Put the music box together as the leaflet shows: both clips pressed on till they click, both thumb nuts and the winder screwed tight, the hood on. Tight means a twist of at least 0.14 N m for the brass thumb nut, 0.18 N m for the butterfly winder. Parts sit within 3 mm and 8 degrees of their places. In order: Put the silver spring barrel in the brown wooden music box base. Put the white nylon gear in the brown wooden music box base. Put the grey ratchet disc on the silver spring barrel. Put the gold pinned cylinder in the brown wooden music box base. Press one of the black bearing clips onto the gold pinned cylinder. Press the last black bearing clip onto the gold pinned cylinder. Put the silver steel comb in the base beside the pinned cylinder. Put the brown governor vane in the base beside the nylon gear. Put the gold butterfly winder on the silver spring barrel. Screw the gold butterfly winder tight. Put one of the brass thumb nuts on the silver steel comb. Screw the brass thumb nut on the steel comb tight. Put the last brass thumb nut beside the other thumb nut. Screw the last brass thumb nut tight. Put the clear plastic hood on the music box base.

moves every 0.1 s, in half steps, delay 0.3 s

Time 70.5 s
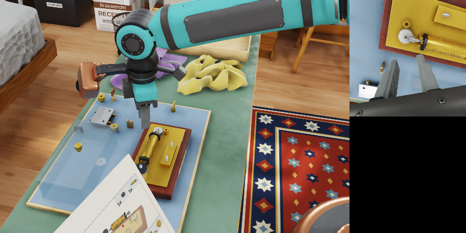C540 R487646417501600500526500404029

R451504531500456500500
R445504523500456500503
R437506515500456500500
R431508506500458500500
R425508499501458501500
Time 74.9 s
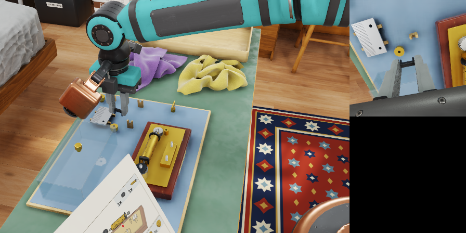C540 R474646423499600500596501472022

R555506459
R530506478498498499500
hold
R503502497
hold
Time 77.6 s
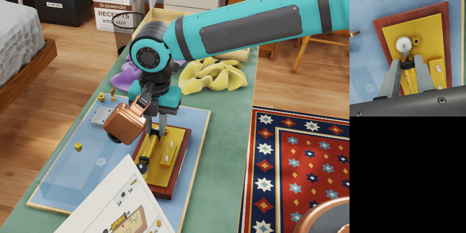C540 R495650410500600500597500475022

R502528501
R502518501
R502510501
R502504499
R502502500
hold
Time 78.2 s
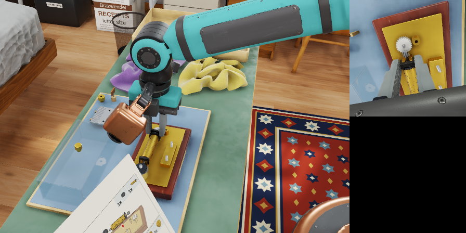C540 R495650410500600500597500475022

hold
R502506501
R502510501
R502516501
R502522500
R502528500
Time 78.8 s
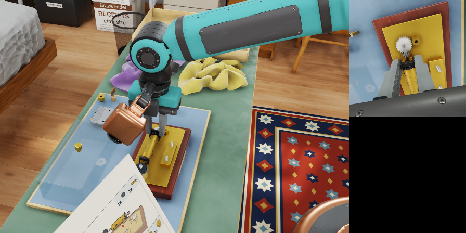C540 R495650410500600500597500475022

R502534500
R502536501
R502534501
R502522501
R502510501
R502504499
R502502499
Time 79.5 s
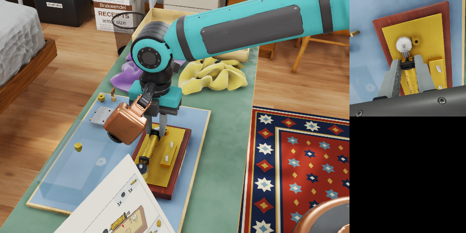C540 R495650410499600500597501475022

R502500500
hold
hold
R502502501500500500510
hold
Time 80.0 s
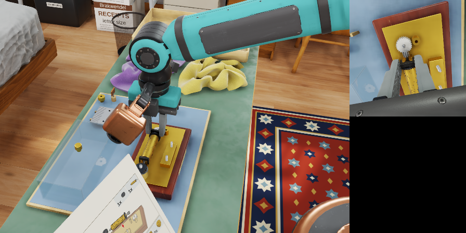C540 R495650410500600500597500475022

hold
R502500500
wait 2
R502484500
R502472500
R502472500
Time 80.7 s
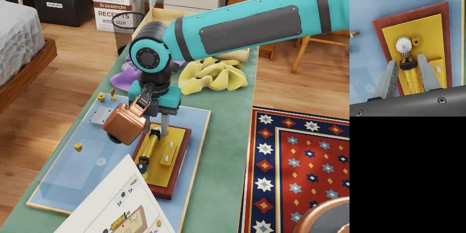C540 R495650410500600500597500475032

R502488500500500500467
R501500504
R502502508
hold
hold
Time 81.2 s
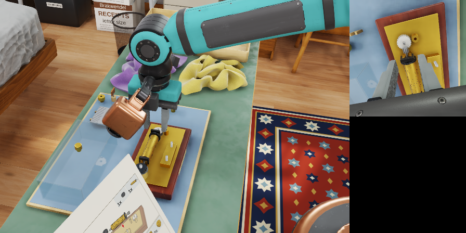C540 R495646410500600500597500475032

hold
hold
hold
hold
hold
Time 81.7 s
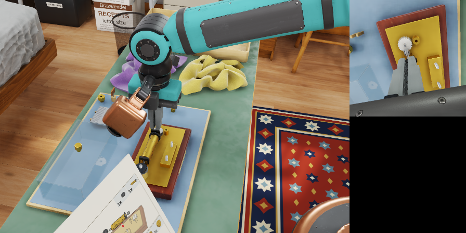C540 R495646411500600500597500475000

hold
R502506500
R502510500
R502512501
R502510501
R502510501
R502512500
R502514500
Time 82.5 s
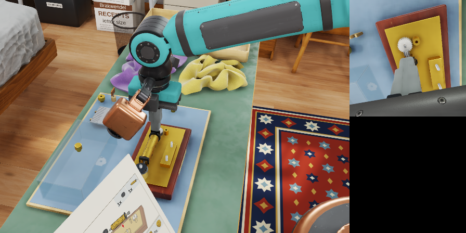C540 R495648411500600500597500475000

R502518500
R502522500
R502526500
R502526500
R502524500500500500500
R502518500
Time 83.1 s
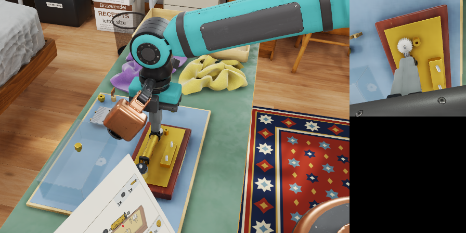C540 R495649411500600500597500475000

R502510500
R502506500
R502504500
R502502500
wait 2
R502494500
R500488502500502500500
R492484508496512501500
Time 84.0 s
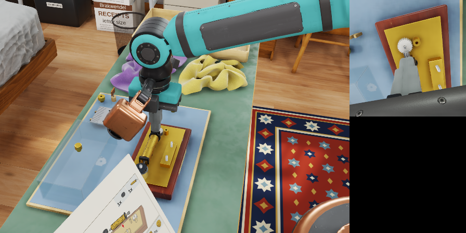C540 R495648411500600500597500475000

R483486515491524504510
R473492522487536506509
R470494525485540507520
R469498524486542508500
R469498523487542509515
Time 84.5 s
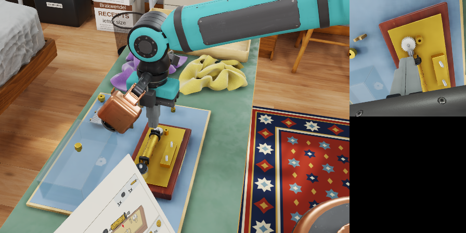C540 R493646413499600497594500467009

R469498522487542509500
R470500523487540510512
R469502525488540511500
R470502524488540513512
R470502525489542514500
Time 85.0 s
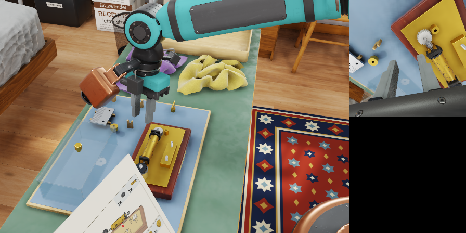C540 R486645418491599488579500438041

R470502526490542515512
R470502525492542514500
R470504524493540515511
R468504523495540515500
R469504523495540517508
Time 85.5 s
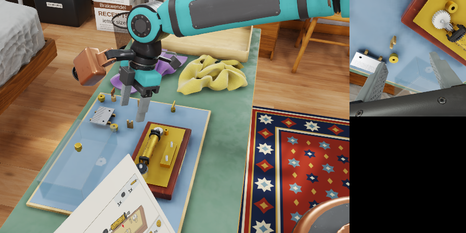C540 R478646424476596484555500417067

R469504523495542517500
R469506523496542516500
R469508523498542516500
R469508524499540516500
R469508524500540518500
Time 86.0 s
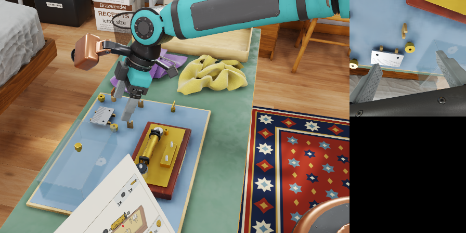C540 R471646429461592489526500403086

R470510525500540518500
R469516524501540516500
R472518521502538516500
R476522516503532512500
R485522511503522510500
